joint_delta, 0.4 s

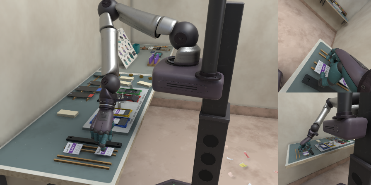R joints 4 76 44 120 24 -12 -113, 264 309 35, 0 1 -100, -16 99 1, 30, tips 16 16 107, 16 78 108, 6 44 74, -10 40 66, -21 39 60. Torso joints 794. Base. Camera -99 981 573, 31 -87 -39, -94 -34 1

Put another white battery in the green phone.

R503508500498496496495501t500500500i500500500m500500500r500500500l500500499 B500500500
